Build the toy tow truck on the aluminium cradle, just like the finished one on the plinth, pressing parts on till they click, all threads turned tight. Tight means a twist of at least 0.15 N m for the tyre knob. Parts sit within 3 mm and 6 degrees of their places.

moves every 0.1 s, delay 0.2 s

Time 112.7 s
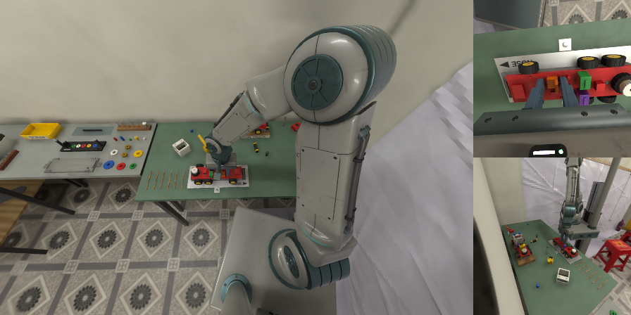C557 R489656331500600501400500499023e535527297

R501487500e496498494
R502474500
R505467501500502500500
R511468506499505500500
R524473516499510500500
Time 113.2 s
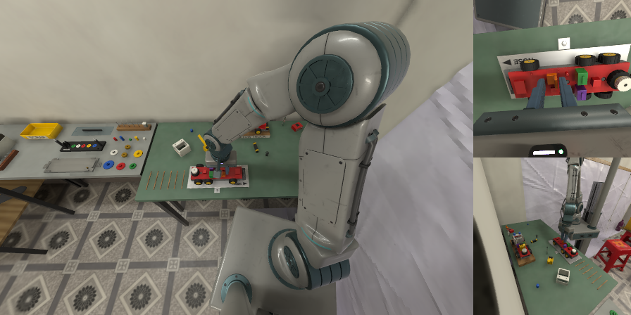C557 R489650331500600501400500499023e536525293

R538478525498514500500
R548486532498519501500
R552493536498523501500
R554498537497527501500
R555501537497529501511
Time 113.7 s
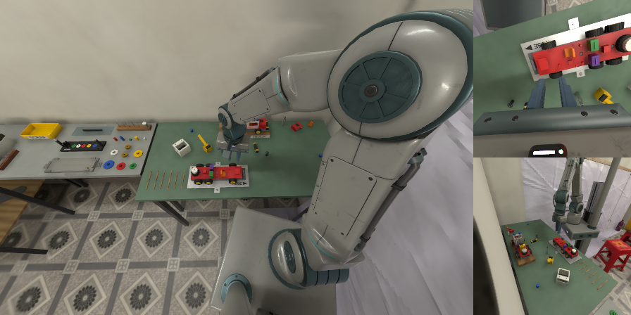C557 R503637340499600499402500519023e544521285

R555504536497531501500
R554504536498533501500
R553505537498534502500
R553505537498535503500
R553505537498536503500
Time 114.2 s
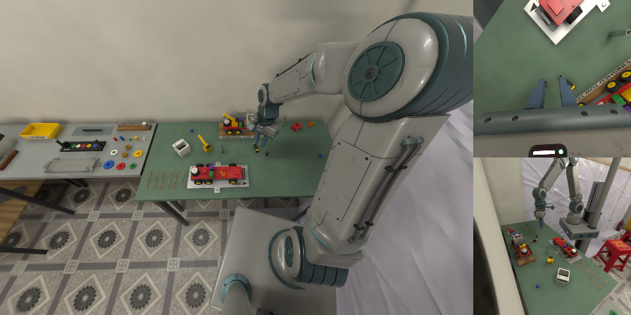C557 R530637359495600495425500566023e553524294

R553505537499536503500
R553505537499535503500
R553505538499535503500e511519526
R553505538500534503500
R553506539501533503500
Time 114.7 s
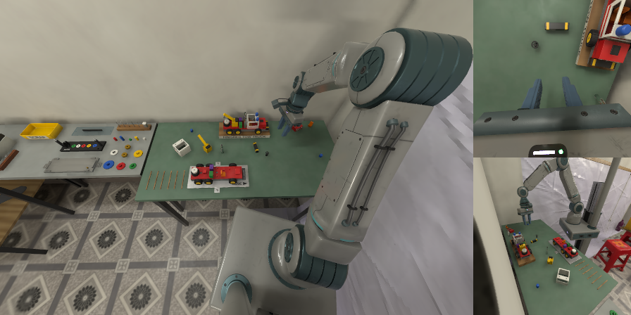C557 R558639378487599498479500598034e563532306

R554507538501531503500
R554509538501529503500
R553512538501527502500
R552516537501524502500
R546522532502519501500
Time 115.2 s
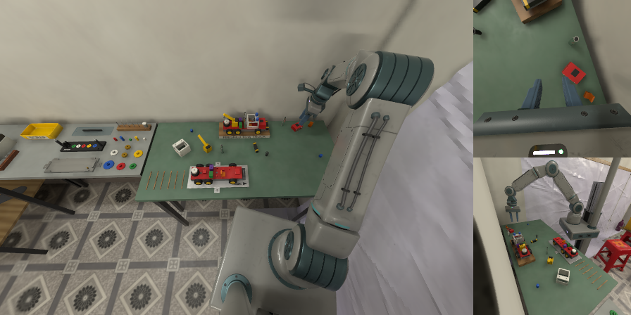C557 R585642397482598507536500593034e574545318

R537526526502515501500
R523525517501510501500
R512521509501506500500
R504512502
R501504500
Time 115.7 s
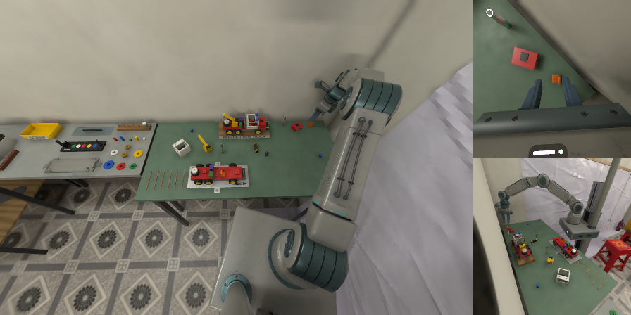C557 R606652412483598514564501577034e584564329

hold
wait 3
R500501500
hold
hold
hold
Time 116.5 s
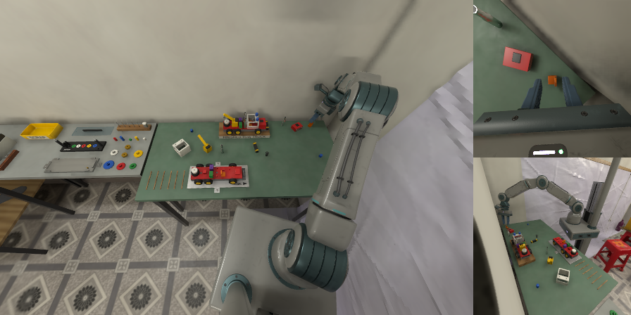C557 R607655413484598515566499575034e584565330

R501512499500503501500
R501523499500505501500
R501526500
R501520500
R501512500
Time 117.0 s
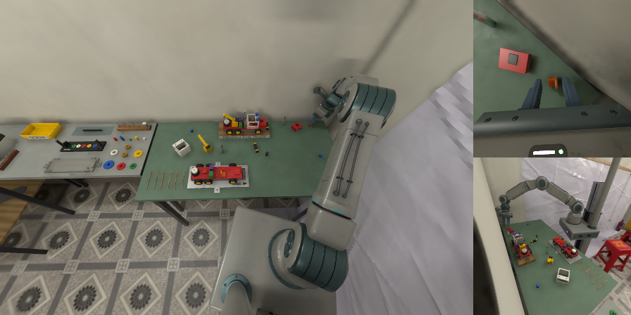C557 R607661412484597516569500572034e585567330

R501508500500500500466
hold
hold
hold
R501500499
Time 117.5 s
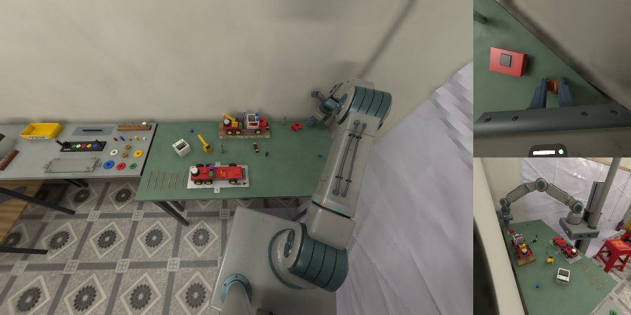C557 R607665413484597516569500572017e585569332

R499488498500498500500
R494474496500495500500
R481464487500490500500e480467489
R467463477500485500500
R455468469500479500500
R448476465500474500500
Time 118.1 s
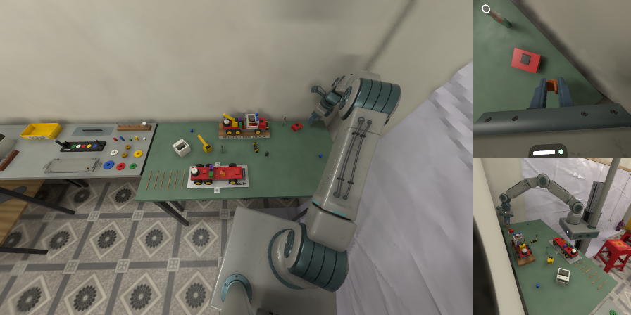C557 R601655409482597514561500579017e583563328

R445483463499470500500
R444486462499468500500
R444489461499466501500
R444492460499464501500
R444494460500462500500
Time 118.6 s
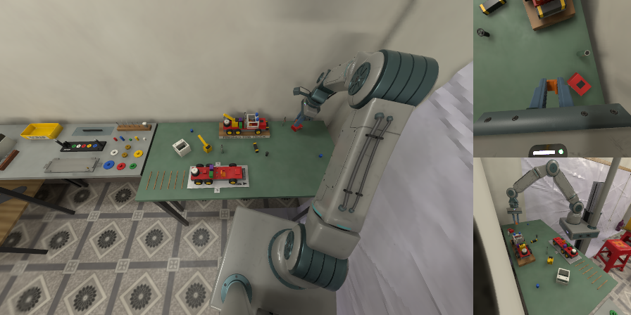C557 R574643392479598504517499599017e573542316

R445495461500462500500
R445496461500462500500
R445496461499461500500e474490489
R445496461499462500500e473491490
R445496461499463501500
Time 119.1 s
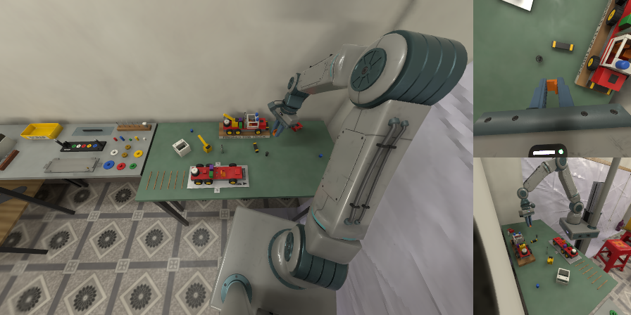C557 R544640372481598490451499587017e564532306

R446497462500464501500
R447498462500466501500
R446499462500468500500
R446502462500471500500
R447508464500475500500
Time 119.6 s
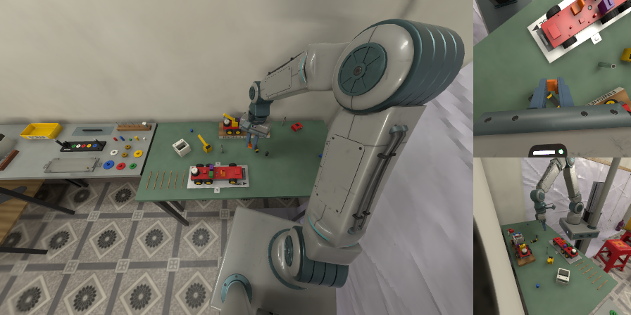C557 R515638352491598480408500540017e553527300

R450514466500478500500
R462521474500484501500
R477525483500490501500
R491525493500495501500
R498522498
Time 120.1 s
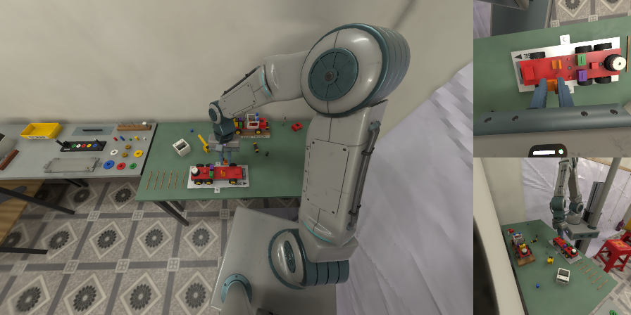C557 R491644336500598478400500501017e542528301

R500514499
R501506500
hold
hold
hold
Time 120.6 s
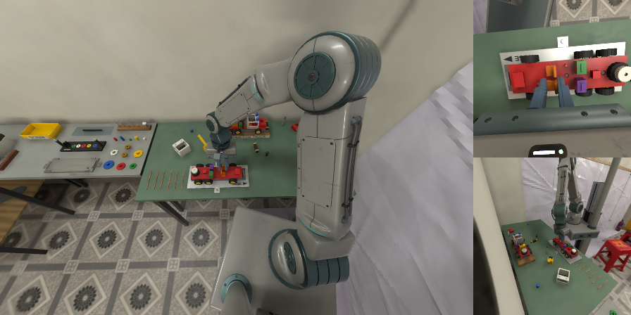C557 R489652335500598478400500498017e539532307

hold
R502500500
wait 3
R501502499
R501503499499500500500
R501506500
R501507500
R501508500
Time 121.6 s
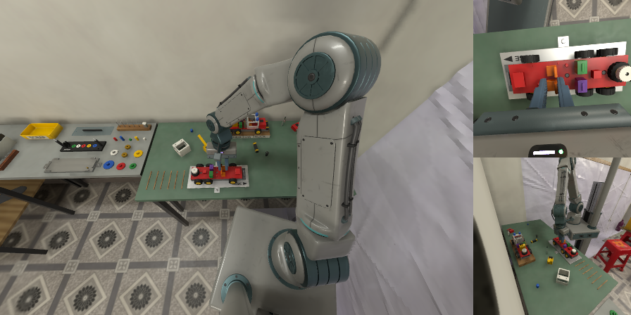C557 R489652335500598478400500499017e539532307

R501508499
R501510499e488508508
R502510499
R502510499
hold
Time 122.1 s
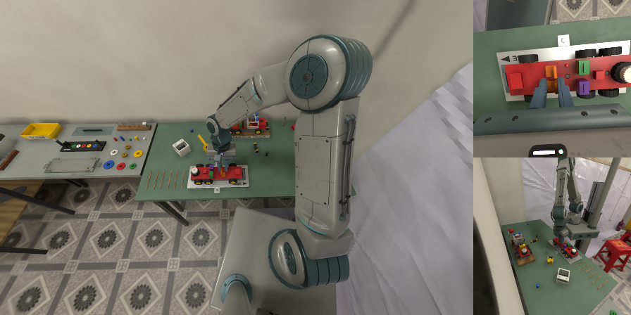C557 R488655336500597478400500499017e538534309

hold
R502506499
R502502499
R502501499
R502501499500500500510
R502501499500500500506
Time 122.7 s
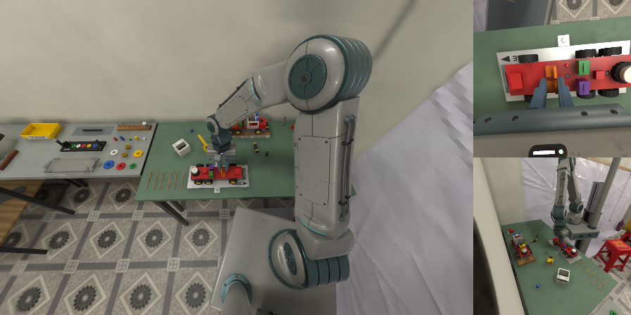C557 R489655335500597478400500499017e538534308

hold
R501500500
R501498500
R501486500
R501472500
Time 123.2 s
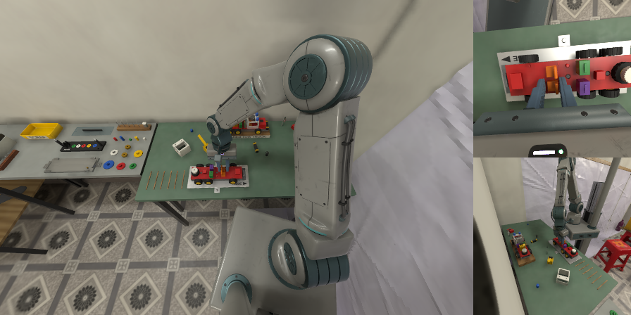C557 R489655335500597478400500499023e538534308

R504460501501503500500
R509458504502509500500
R521465511503518500500
R534476518503526500500
R546489524504535499500
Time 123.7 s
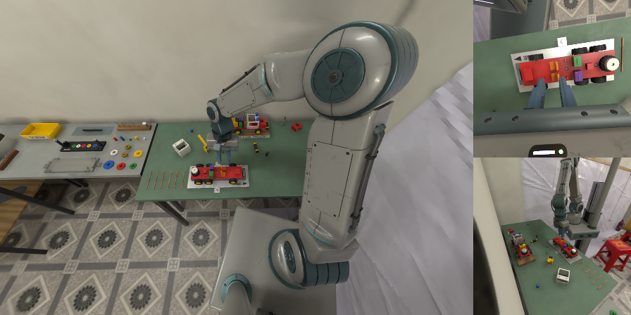C557 R491638337499598480400500507023e542527299

R551499527505542497510
R552506527506545496500
R551509527505546495500
R552512527505546495500
R553516527504545494500
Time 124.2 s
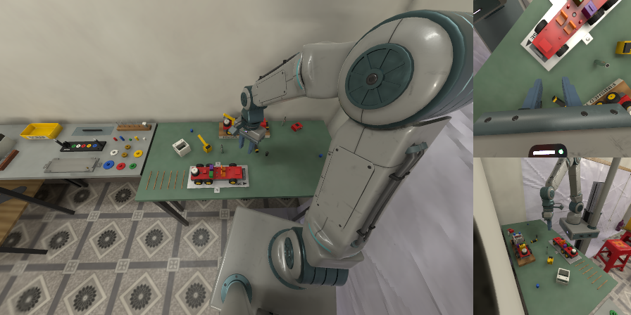C557 R512634348493599491422500563033e548522289

R551522525502539494500
R544528522501532495500
R529533514501520497500
R513534506501510498500e491515527
R504531500e489513522
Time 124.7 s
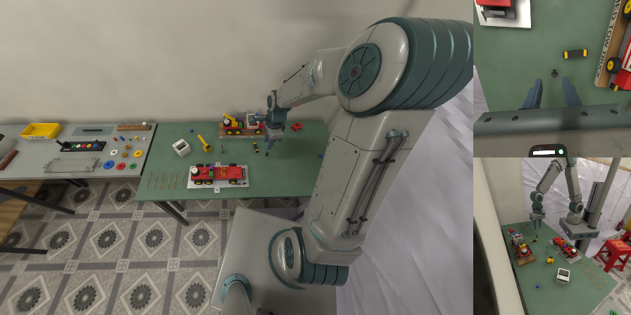C557 R539645362499600500489500599033e552525296

R501524499
R501514499
hold
hold
hold
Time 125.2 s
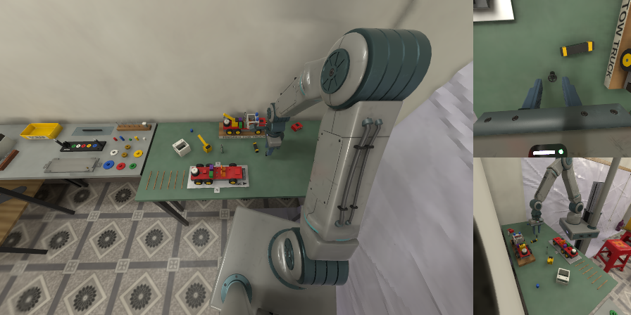C557 R541657362500600500494500600033e551531305

R501509500500498500500
R501517500500495500500
R501519500
R501515500
R501510500
R501506500500500500467
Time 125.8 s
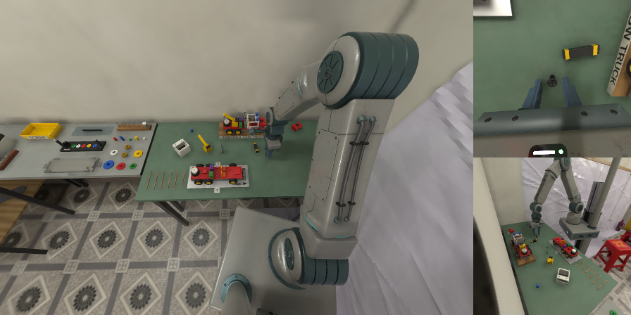C557 R541662362501600500489500599033e551533309

hold
hold
hold
R501500499
R501493499
R497484497
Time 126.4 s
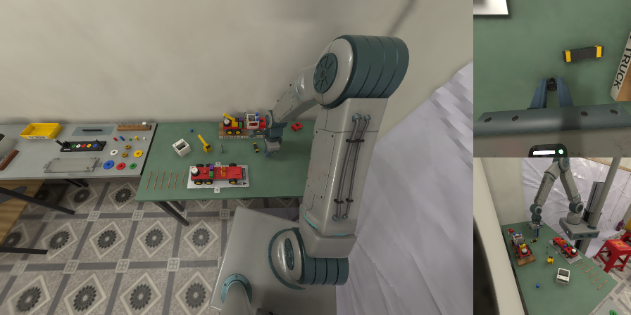C557 R541665363501600500489500599016e551534311

R486476491500501500500
R472472483
R459473476500502500500
R452477470500503501500
R448482468500504501500
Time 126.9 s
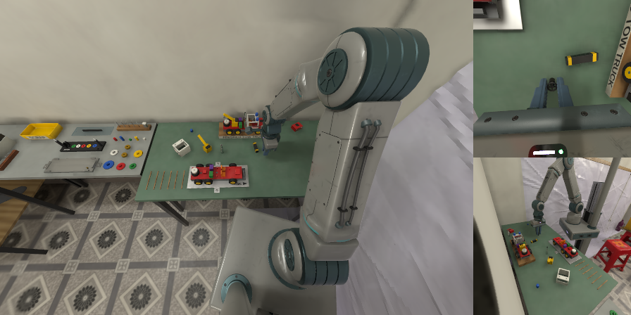C557 R535656359501600500490500600016e548529303

R447485467500504500500
R447490468499503500500
R450495470499503501500
R463502478
R477507486500501500500
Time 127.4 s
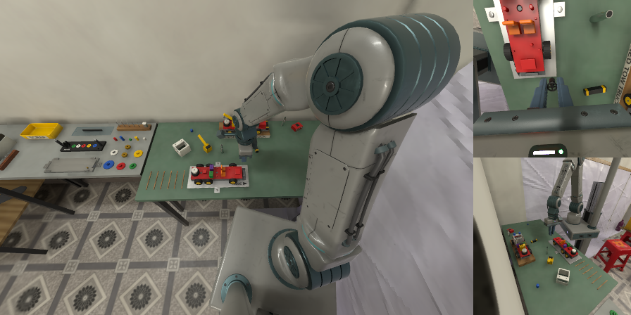C557 R508646344501600501496499600016e538523289

R490511493
R496512497
R500509498500500501500
hold
hold
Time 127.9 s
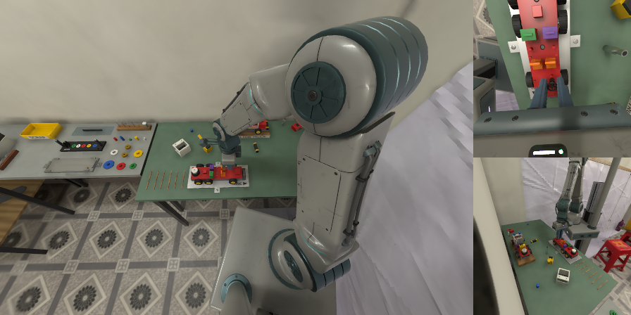C557 R496649337501600500499500600016e533524289

hold
R501502501500498500500
R501503501500497500500
R501506500
R501507500
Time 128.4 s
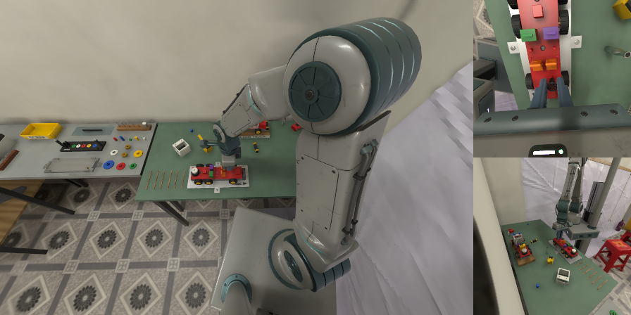C557 R495650337500600500498500600016e533524290

R501509500
R501510500
R501511499
R501510499
hold
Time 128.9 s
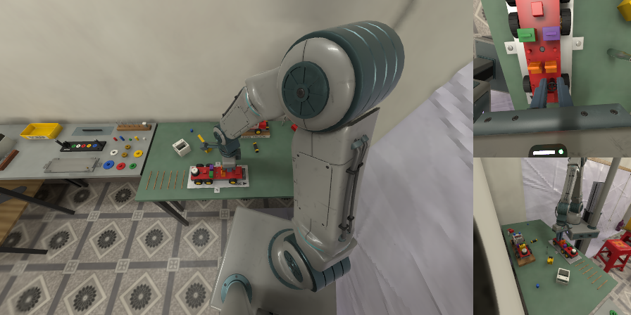C557 R495654337500600500496500600016e532525293

hold
R501506500
R501502500
R501499500
R501498500
R501497500
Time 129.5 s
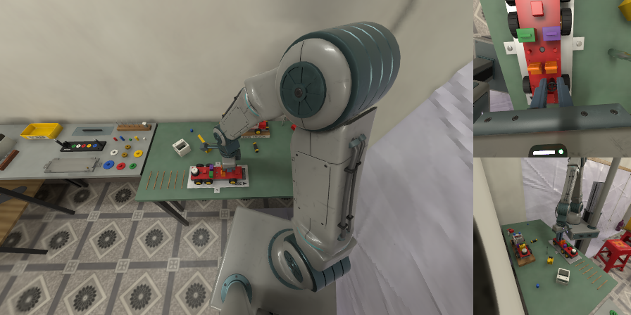C557 R495654337500600500496500600016e531526293

hold
hold
hold
R501501499
R501503499
hold
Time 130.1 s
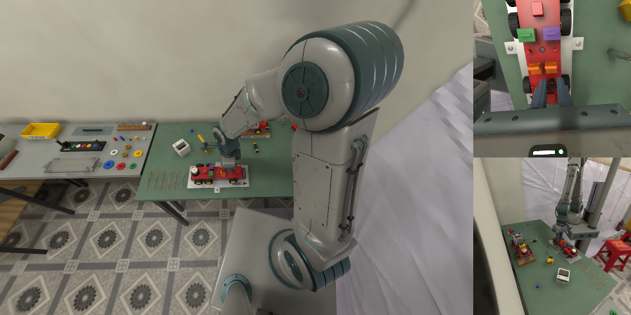C557 R495653337500600500496500600016e532525292

R501501500500500500515
hold
hold
hold
R501499500
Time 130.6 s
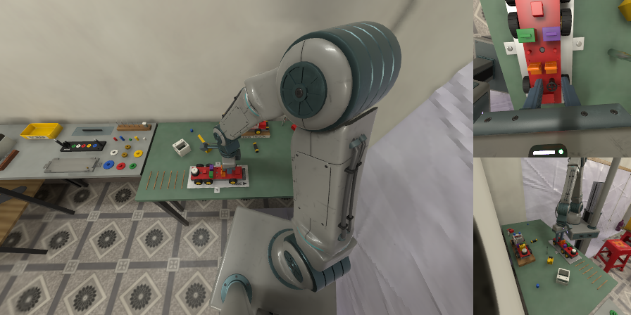C557 R495654337500600501496499600031e531526293

R501489500
R501478500
R500470504
R498469511
R494476525
R489485537e487511521
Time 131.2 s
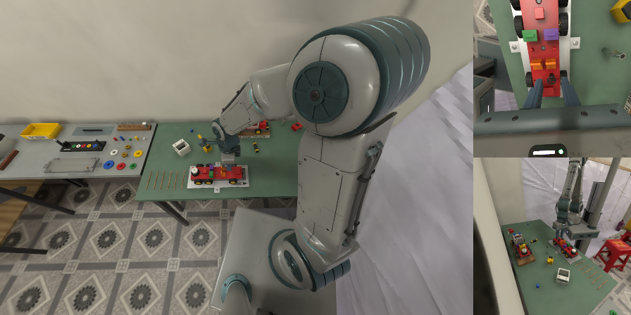C557 R495646337500600501496499600031e534523288

R485497549e480520536
R483506553e478526543
R487516546e479529542
R491521533e481527535
R495521518
